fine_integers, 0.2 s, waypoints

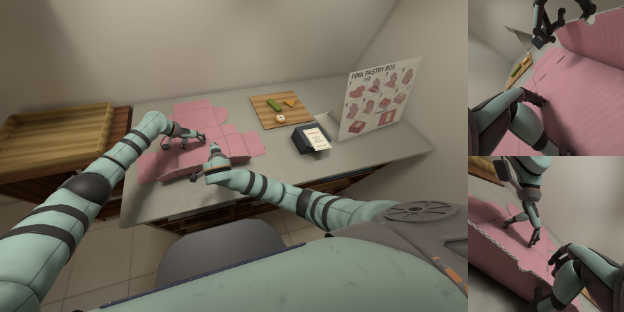R 431 -36 866, 24 -3 -97, 96 -13 24, 29, tips 13 11 90, 13 68 91, 5 37 62. L 557 44 813, 2 -3 -100, -17 98 -3, 81, tips 13 8 102, 18 -89 104, 3 -90 105. Base. Head -14 53. Camera 101 -17 1398, 51 -15 -85, -25 -97 2
43123,-3600,86592,22219,19352,2387,2884,1299,1084,9049,1291,6803,9111,532,3653,6224,55695,4416,81285,-2717,31118,-433,8060,1318,827,10195,1783,-8902,10427,335,-9024,10525,0,0,0,-2496,9292

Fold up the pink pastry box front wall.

46321,-4207,86334,22236,19411,2384,2880,1333,1125,9034,1261,6796,9112,533,3654,6234,55530,4534,79760,-2857,31249,-178,8060,1723,601,10273,1784,-8897,10428,136,-9013,10637,9,2,1,-2490,9291
